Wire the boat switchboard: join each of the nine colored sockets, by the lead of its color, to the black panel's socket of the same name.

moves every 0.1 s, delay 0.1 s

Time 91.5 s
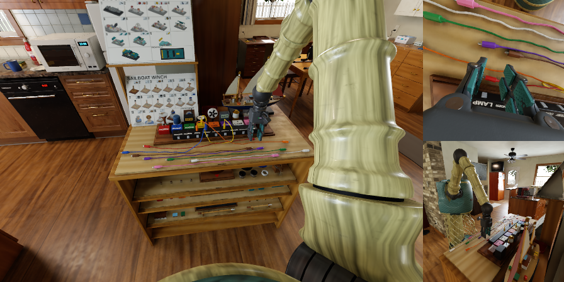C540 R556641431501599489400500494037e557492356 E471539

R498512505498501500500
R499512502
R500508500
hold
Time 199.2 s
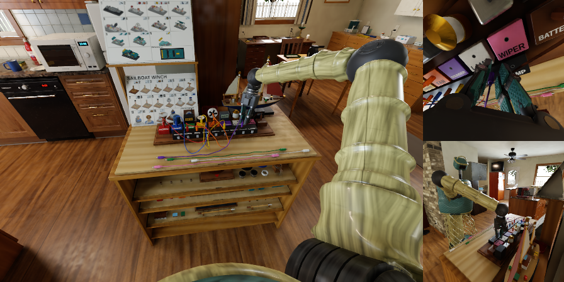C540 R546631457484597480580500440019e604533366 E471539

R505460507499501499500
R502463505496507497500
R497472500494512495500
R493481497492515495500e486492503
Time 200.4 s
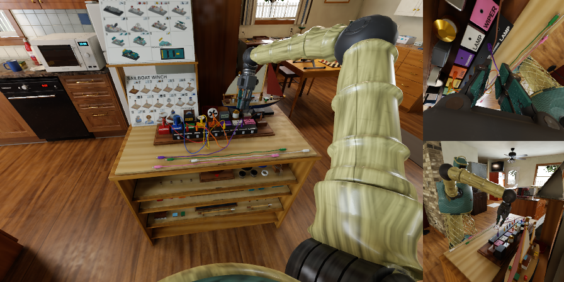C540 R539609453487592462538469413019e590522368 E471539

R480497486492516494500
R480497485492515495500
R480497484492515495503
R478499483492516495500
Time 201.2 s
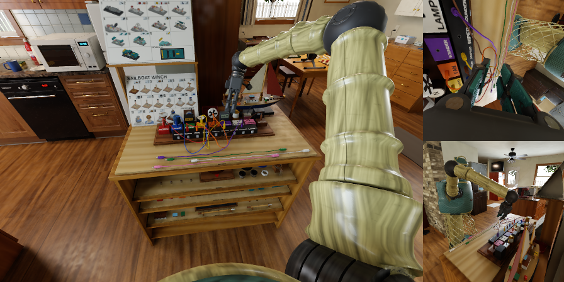C540 R521607440479583448489445417025e581516368 E471539

R473502481492516495505
R473502481492516495500
R474503481492516495500
R473503481492516495503e494496499
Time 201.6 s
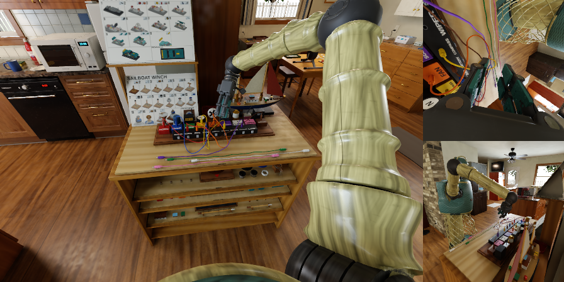C540 R508608432473578443463437431030e574512368 E471539

R472503480491515495505
R472504480492515495500
R472505481492516495503
R472505481492516495500
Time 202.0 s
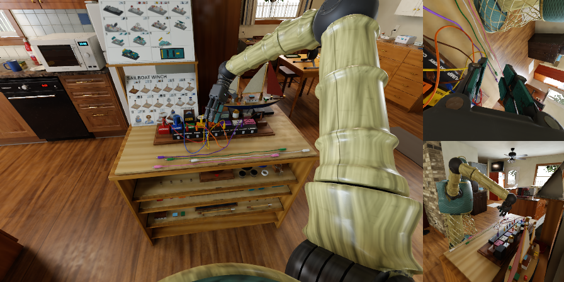C540 R498610424466574441446434448035e572510367 E471539

R472505481492516495503
R472505481492516494500
R472505482492516495500
R472506483492515495503
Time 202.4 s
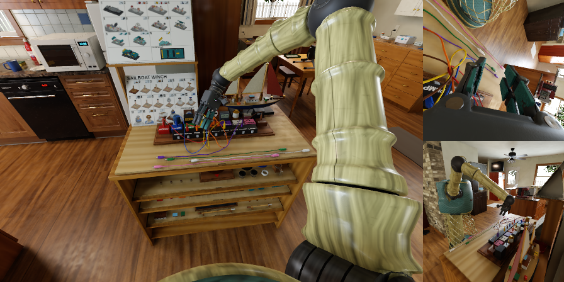C540 R484613415458569442429435474041e565506366 E471539

R473507483492516495505
R474507483492516495500
R474506483492516495500
R475507485492516495500
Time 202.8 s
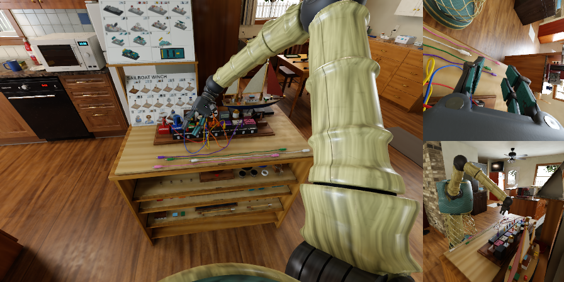C540 R472616408450566444421439500046e560503365 E471539

R475508486492516494500
R476508486492516494500
R477508486492516495500
R478507488492516495500
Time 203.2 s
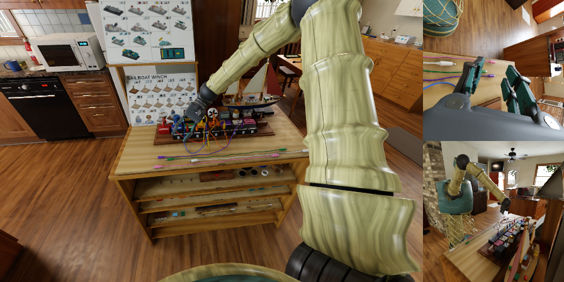C540 R462619402443564449419448526046e554501364 E471539

R479508490492516495500
R479508490492515495500
R480508491492515495500
R482508492492516494500
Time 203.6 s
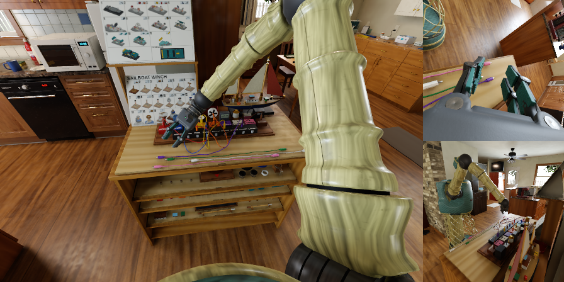C540 R453623397437563456424459550046e548500364 E471539

R483508493493516494500
R484508495493516495500
R486508497492516495500
R488509498492515495500
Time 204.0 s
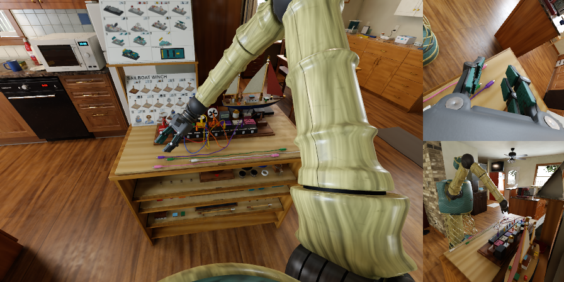C540 R446627395432564464436472571046e543499363 E471539

R488509500493514495500
R489508502495511496500
R491508502497507497500
R495506502498504499500
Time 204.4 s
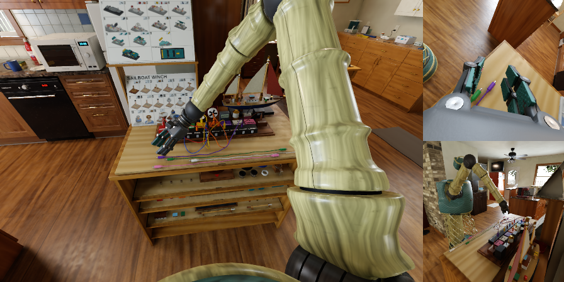C540 R441631395431566470449484584046e538499363 E471539

hold
hold
hold
hold
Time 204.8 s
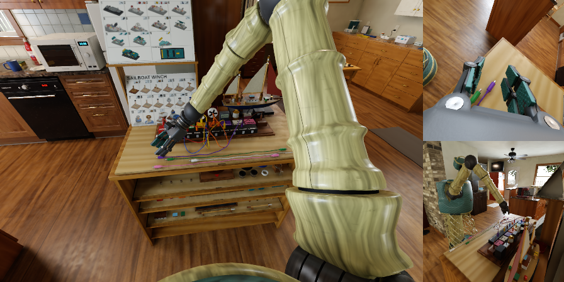C540 R440632396430565471451485586046e538500363 E471539

hold
hold
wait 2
R500500500
hold
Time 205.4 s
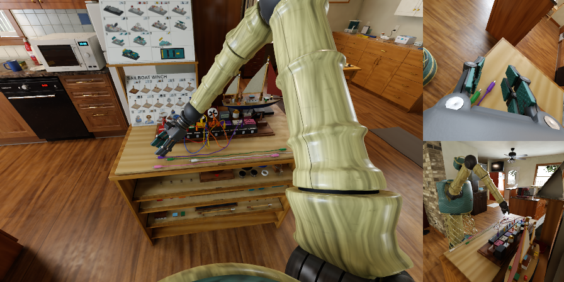C540 R440632396430565471451485586046e538500363 E471539

hold
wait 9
R500501501499502501486
R501503502498504503471
R501506503496507505500
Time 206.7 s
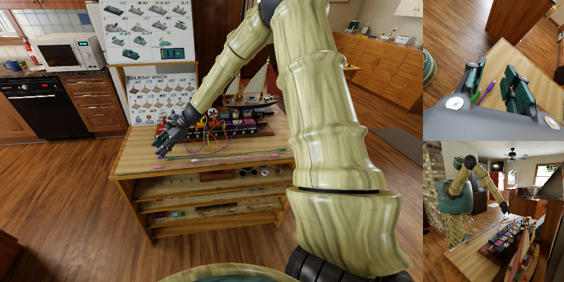C540 R440632396428564472453485587020e541501365 E471539

R501508504494509507500
R502510505493510508500
R502511505493511509500e533530518
R502511505492511509500e535533517
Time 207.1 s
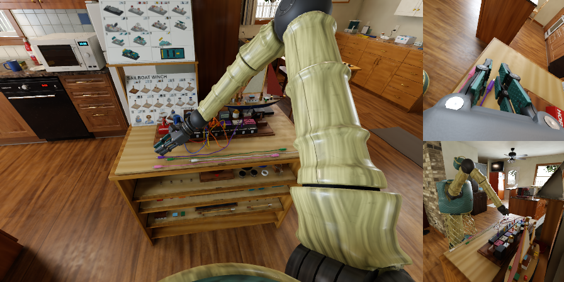C540 R441637398418553478468490594017e553512372 E471539

R501510506492511509500e537537516
R502510506493511509500e536536513
R502509505494510508500e532535511
R501510503495508506500e525531509
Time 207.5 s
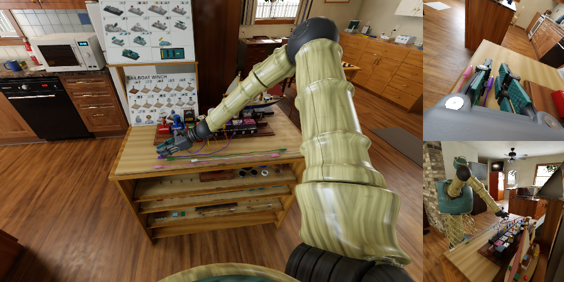C540 R441641401409540486484497599017e567527377 E471539

R500510502496506504500e516525507
R499511501498504503500e507520506
R498511500e502514505
R498507500e500508503
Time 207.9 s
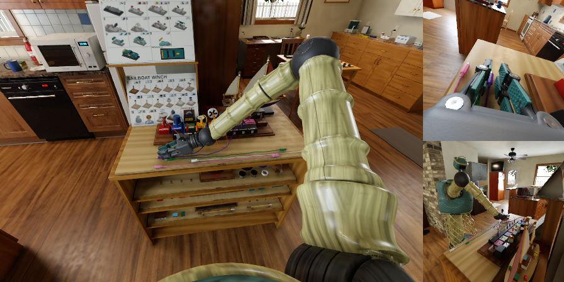C540 R441646401407535491490500599017e571536380 E471539

Re500503501
hold
hold
hold
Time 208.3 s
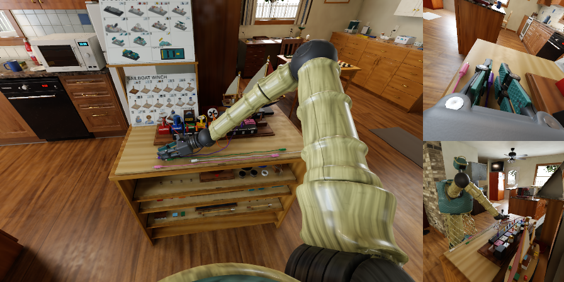C540 R440646402407535491490500600017e571536380 E471539

R501503500500500500483
hold
hold
hold
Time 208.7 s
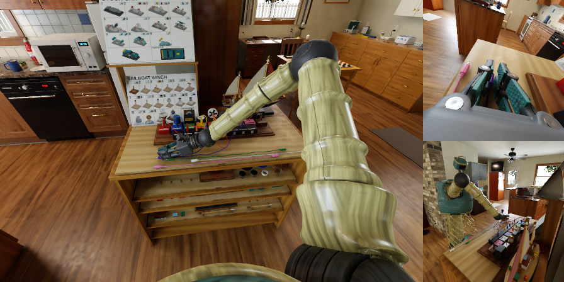C540 R441646402407535490490501600011e571536381 E471539

hold
hold
R501497498502499498500
R503490496503498496500
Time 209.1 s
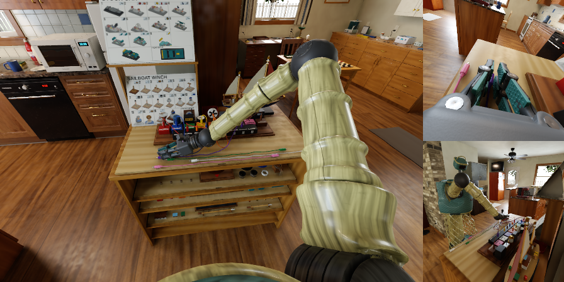C540 R441645401407536490490500599011e571535380 E471539

R507485494504497492500
R511484494505496487500
R516483497506496484500
R521482502506495483500
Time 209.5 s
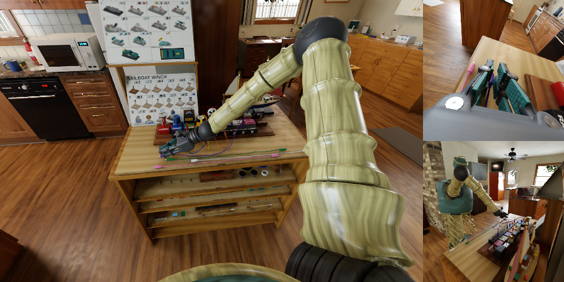C540 R446639399415551489485495599011e566517373 E471539

R526480507507495482500
R529478510507495482500
R532476513507495482500
R535475517507495482500
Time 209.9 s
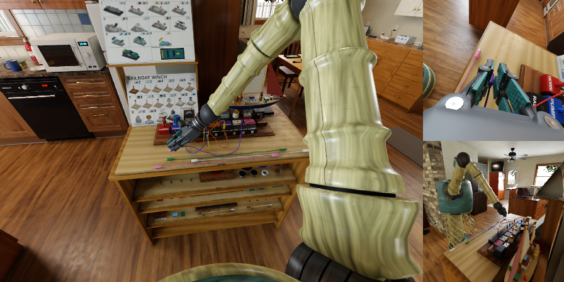C540 R459630404431571490476490596011e549492357 E471539

R537475520506495482500
R539475522506495482500e448468461
R539475524507495482500e451476465
R539475526507495482500
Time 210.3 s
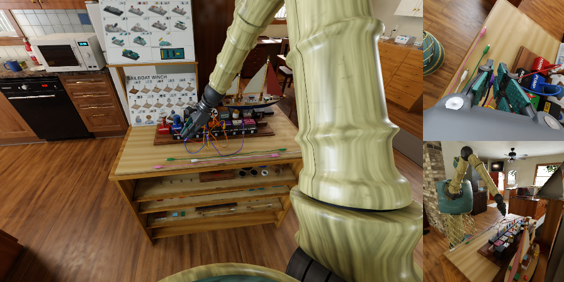C540 R475619413451587493466488593011e530478342 E471539

R540478528507495482500
R540480530507495482500
R539481531507495482500
R538482532507495482500
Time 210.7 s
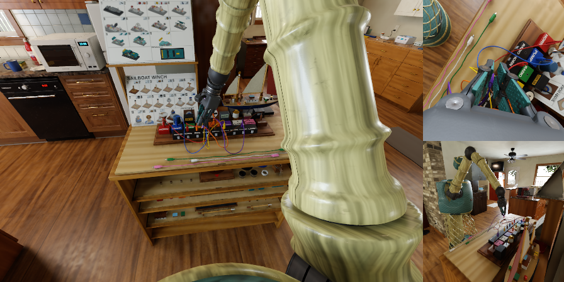C540 R492610425474597499456489589011e516476334 E471539

R536486533507495482500
R534490534507495481500
R530493535508495481500
R526497534508495482500
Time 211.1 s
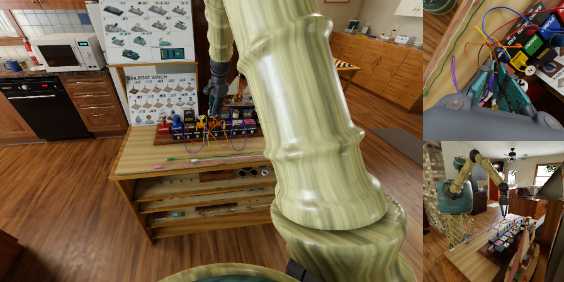C540 R507606439499600508447493585011e502481335 E471539

R522502534508496483500
R518507535507496483500
R512513534506496484500
R507518532506496487500
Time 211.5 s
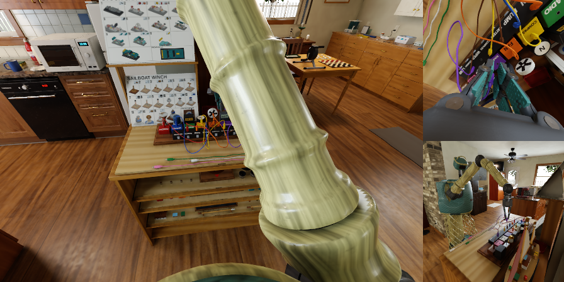C540 R515608454521596517441499581011e489492341 E471539

R503520522504497492500
R502519511502499496500
R501511504
hold
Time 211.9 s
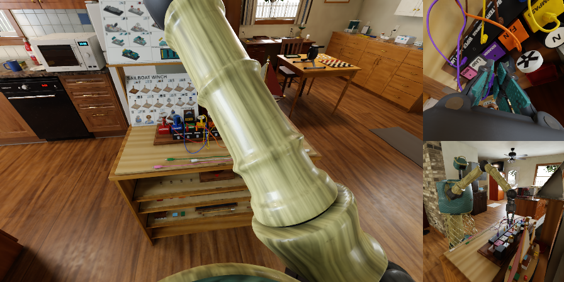C540 R516616460528594521439501579011e485500345 E471539

R499499499
hold
hold
hold
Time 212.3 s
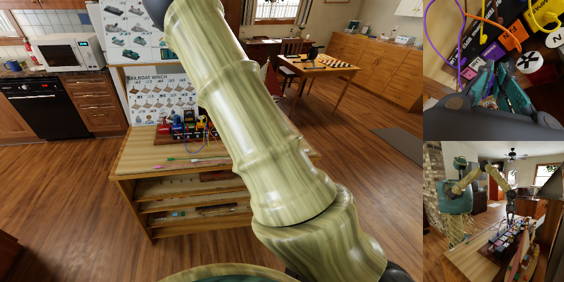C540 R516616460528594521439500579011e484501345 E471539

hold
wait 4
R499507499
R499515498500500501500
R499523498
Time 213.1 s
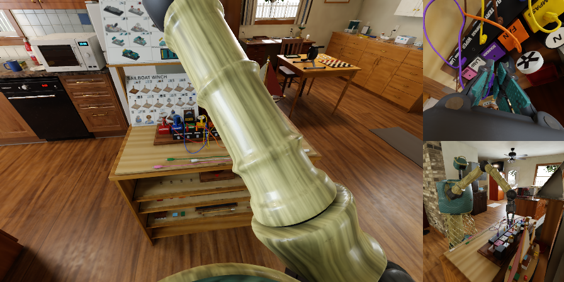C540 R515618460528594521439500579011e484502347 E471539

R499525498500500501500
R499523499
R500519499
R500514499
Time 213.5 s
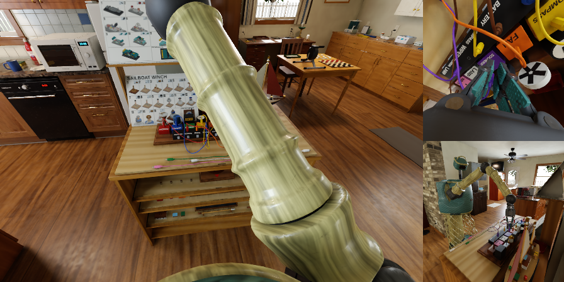C540 R515628460527594521439500579011e484506350 E471539

R500509499
R500507499
R500507499
R500506500
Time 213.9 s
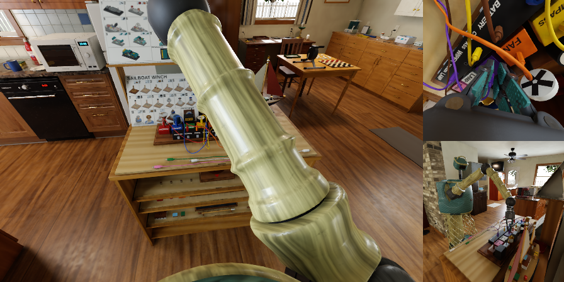C540 R515632459527594521439500579011e484507351 E471539

hold
hold
hold
R500505500
R500507500
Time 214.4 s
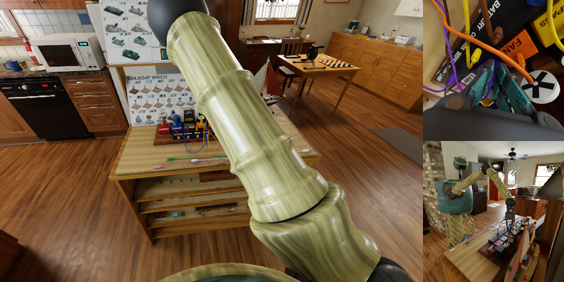C540 R515633460527594522439499579011e483508351 E471539

R500508500498500503500
R500508500496500505500
R500507500495500506500
R500506500494500507500
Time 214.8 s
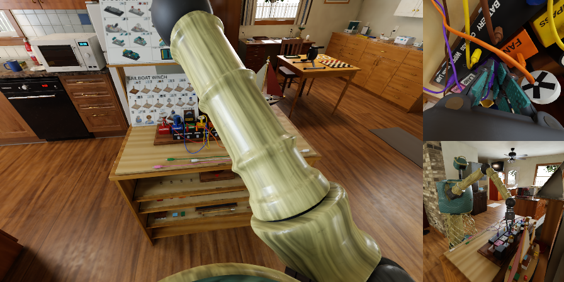C540 R515634460524595519439499579011e488507354 E471539

hold
hold
hold
R499501499
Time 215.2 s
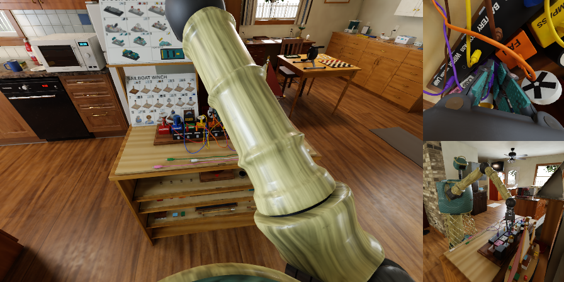C540 R515634460520597516439499579011e491507355 E471539

R499498499
hold
hold
R499498499500500500510
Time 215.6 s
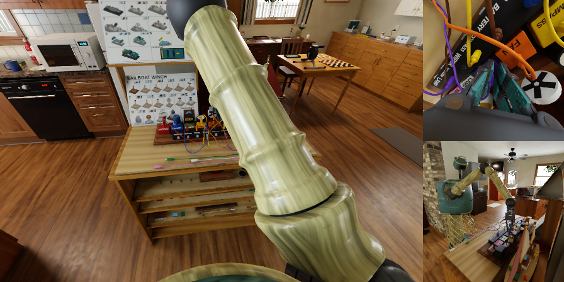C540 R515634459519597515439500579011e492506355 E471539

R499499500500500500508
hold
R500499499
R499491498
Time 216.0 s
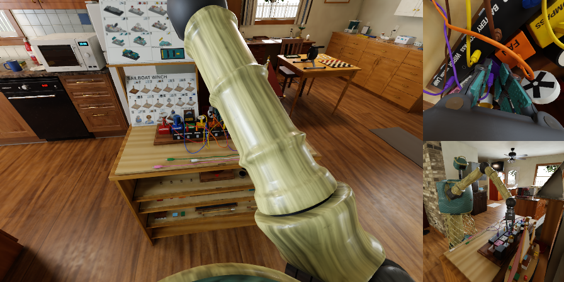C540 R515634460519597515439500579019e492506355 E471539

R496480496
R493468494
R491460492500500501500
R486458487498500503500
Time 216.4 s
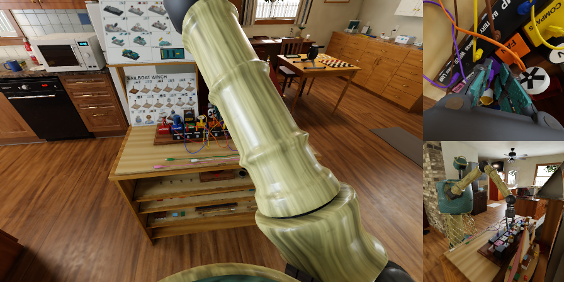C540 R513624458519597516439499579019e492499348 E471539

R481462481496500506500
R477474476495501511500
R475485473493502515500
R473494471492501517500
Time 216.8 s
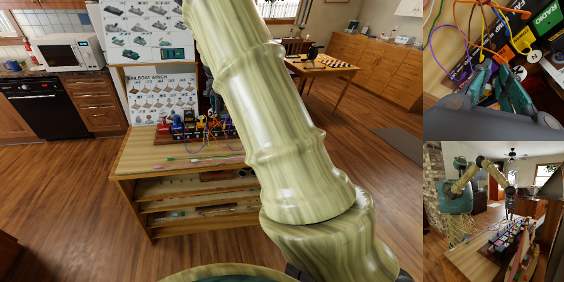C540 R505610449507599510440496580019e499487341 E471539

R471499468491501517508
R468503465491502517500
R465506462492502518510
R465509462492501518500e532491502
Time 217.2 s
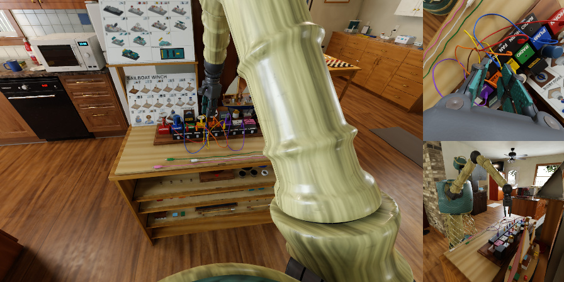C540 R492610435483599499444491582030e512480339 E471539

R465512461491501517506e532495506
R465515461491501517500e535499510
R465516461492501517506
R466517462492502518500
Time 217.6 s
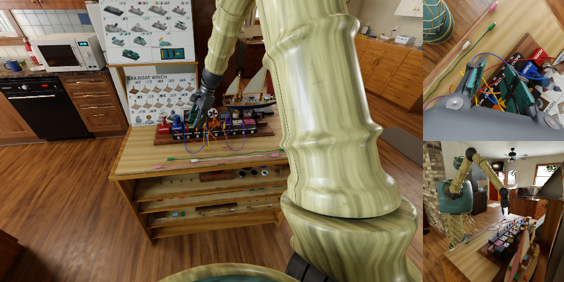C540 R477615419460591489448487584043e525480342 E471539

R467517464492502518500
R469518466492501518500
R471519468492501517500
R474519471493502515500
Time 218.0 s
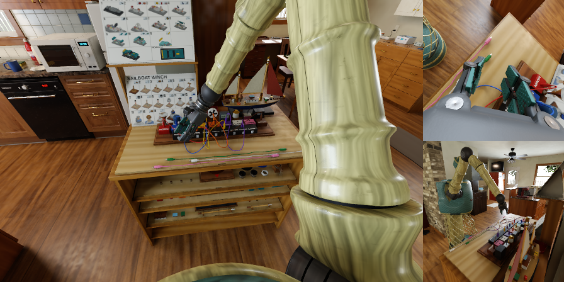C540 R465622405441578481452485587046e539484350 E471539

R476518474494501513500
R480517480496501508500
R485515486
R492509492
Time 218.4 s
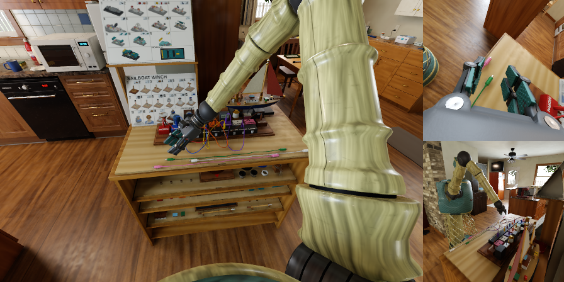C540 R453630394428565477457484589046e551497361 E471539

R497503496
R500500499500500501500
hold
hold
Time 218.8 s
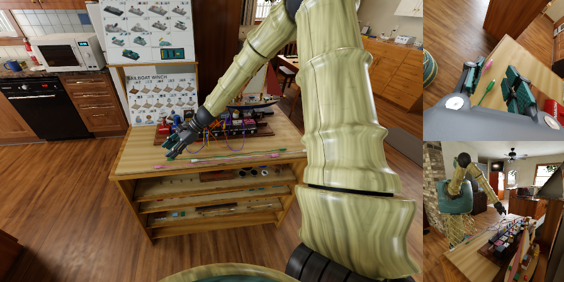C540 R452632393427564476457484589046e552498362 E471539

hold
hold
hold
hold
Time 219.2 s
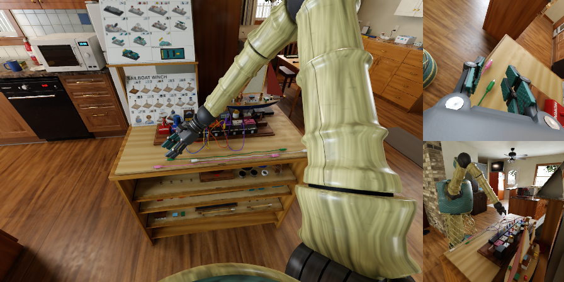C540 R452632393427564476457484589046e552498362 E471539

hold
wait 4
R500502501498502502486
R501505503497504504471
R502508504495507506500
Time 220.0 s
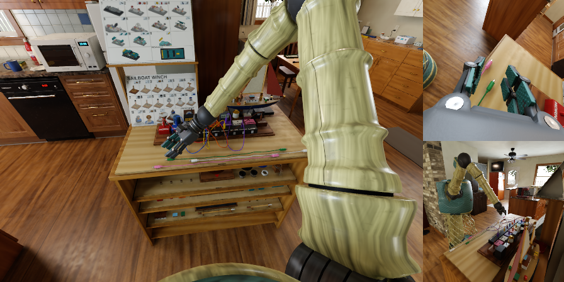C540 R453632393425563477459485590030e555501364 E471539

R501510505493510508500e530528516
R501511505492511510500
R501513506491512510500
R502513507491512510500
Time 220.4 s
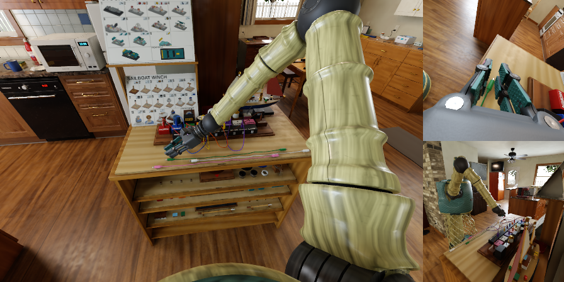C540 R453637395416551482474490596017e569515371 E471539

R502511507492511510500
R501511505494509509500
R500511503496507506500
R499512502498504504500
